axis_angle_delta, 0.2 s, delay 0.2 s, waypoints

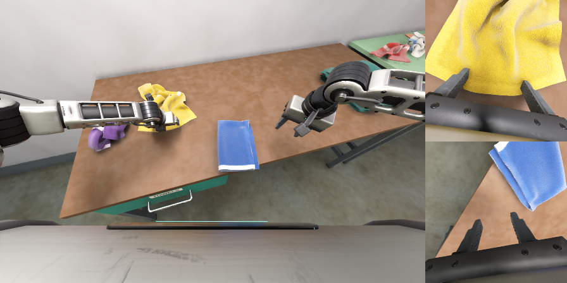R 394 -252 958, 21 3 -98, 42 90 12, 55. L 527 218 818, 48 8 -88, 16 -99 0, 100. Base. Head 0 58. Camera 108 0 1336, 53 0 -85, 0 -100 0

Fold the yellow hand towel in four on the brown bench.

right position: 0.1 0.0 0.0; rotation: -0.19 -0.05 0.98 0.6
left position: -6.3 -1.6 -0.4; rotation: 0.16 0.93 0.33 1.0
base: 0.0 0.0 0.0
head: -0.1 -0.1
